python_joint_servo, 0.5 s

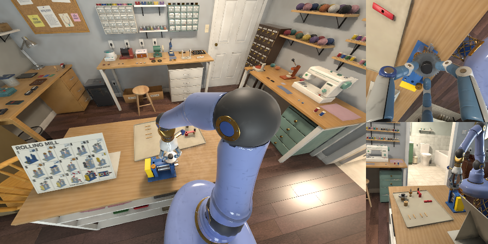R joints 3 9 31 127 -7 45 -149, 360 146 191, 0 0 -100, -100 -2 0, 40, tips 0 -28 146, 24 14 146, -24 14 147. Torso joints 578. Base. Camera 20 137 784, 69 -12 -72, -17 -98 0
arm.servo_j([0.056, 0.157, 0.546, 2.225, -0.117, 0.791, -2.599])
arm.gripper.move(0.040)
arm.move_thumb(0.000, -0.028, 0.146)
arm.move_index(0.024, 0.014, 0.146)
arm.move_middle(-0.024, 0.014, 0.147)
torso.move(0.578)
base.move(0.000, 0.000, 0.000)

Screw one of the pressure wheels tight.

arm.servo_j([0.053, 0.176, 0.543, 2.247, -0.134, 0.741, -2.592])
arm.move_index(0.025, 0.014, 0.146)
arm.move_middle(-0.025, 0.014, 0.147)
